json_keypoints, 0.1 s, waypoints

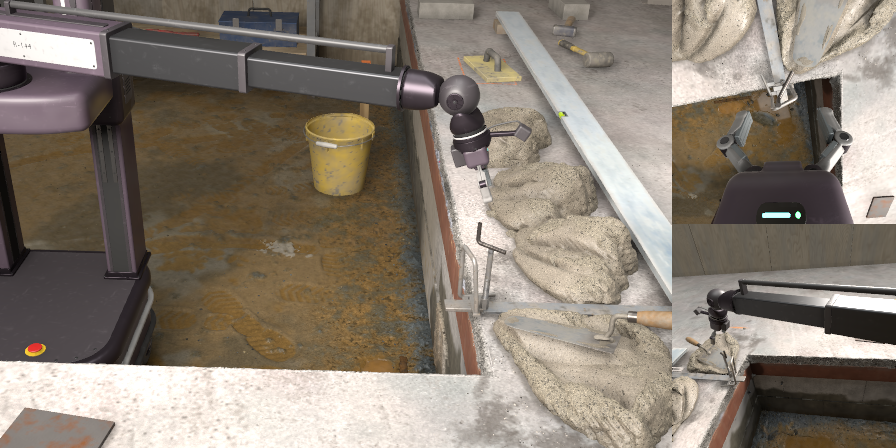R 399 1048 261, 12 35 -93, 99 -13 8, 70. Camera 1771 787 937, -88 -1 -48, -2 100 2
{"arm": {"points": [384.5, 1006.2, 372.3, 354.1, 1053.9, 257.3, 442.9, 1042.1, 264.1]}}

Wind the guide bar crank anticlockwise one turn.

{"arm": {"points": [383.6, 1004.2, 324.2, 354.0, 1053.8, 209.9, 442.7, 1041.9, 217.0]}}
